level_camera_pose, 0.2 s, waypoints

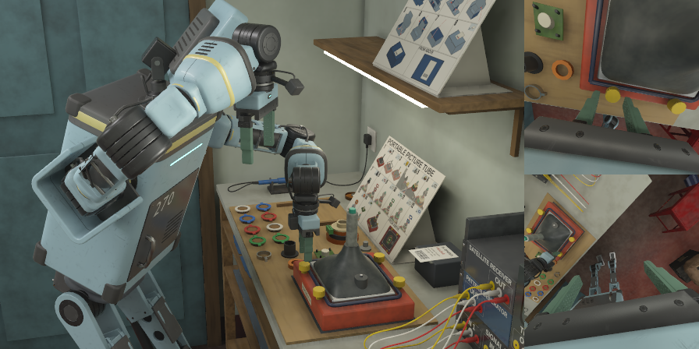R -14 400 1250, 0 100 0, -34 0 -94, 110. L 102 810 1603, 0 100 0, 18 0 -98, 42. Base. Camera 926, -1 34 94, 100 2 0
R496600563500600500466500406110 L525702651500600500518500402042 B500500500

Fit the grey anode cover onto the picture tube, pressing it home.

L530696656500600500507500400042
